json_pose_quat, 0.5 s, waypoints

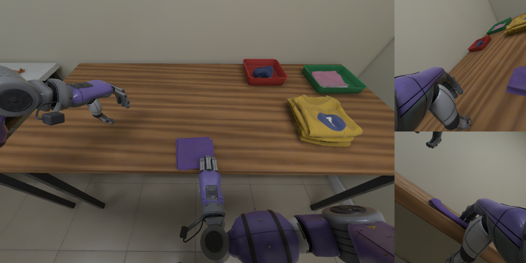R 395 -26 -16, 71 2 -71, 71 1 71, 80, tips 15 -1 124, 21 94 125, 4 95 125, -12 95 122. L 503 240 178, 19 -12 -97, -84 49 -23, 49, tips 15 -15 124, 21 -79 125, 3 -80 126, -13 -80 122. Base. Head 0 52. Camera 169 0 505, 62 0 -78, 0 -100 0
{"right": {"position": [0.395, -0.026, -0.016], "rotation": [0.266, 0.646, 0.660, 0.275], "gripper": 0.080, "thumb": [0.015, -0.001, 0.124], "index": [0.021, 0.094, 0.125], "middle": [0.004, 0.095, 0.125], "ring": [-0.012, 0.095, 0.122]}, "left": {"position": [0.503, 0.240, 0.178], "rotation": [0.056, -0.495, 0.861, -0.099], "gripper": 0.049, "thumb": [0.015, -0.015, 0.124], "index": [0.021, -0.079, 0.125], "middle": [0.003, -0.080, 0.126], "ring": [-0.013, -0.080, 0.122]}, "base": [0.000, 0.000, 0.000], "head": [0.000, 0.902]}

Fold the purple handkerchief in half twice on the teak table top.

{"right": {"position": [0.394, -0.026, -0.007], "rotation": [0.254, 0.651, 0.667, 0.258], "gripper": 0.077, "thumb": [0.015, 0.002, 0.124], "index": [0.021, 0.092, 0.125], "middle": [0.004, 0.094, 0.125], "ring": [-0.012, 0.094, 0.122]}, "left": {"middle": [0.004, -0.079, 0.126]}, "head": [-0.002, 0.902]}
